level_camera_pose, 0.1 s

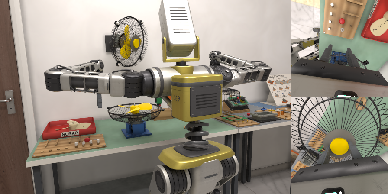R 441 170 1309, 0 100 0, -95 0 31, 54. L -255 205 1079, 1 100 -1, -29 1 96, 45. Base. Camera 407, -1 16 99, 100 4 0
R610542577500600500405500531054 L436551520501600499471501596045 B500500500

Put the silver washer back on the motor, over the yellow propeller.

R610542577500600500405500531044 L430560520500600500467500594045
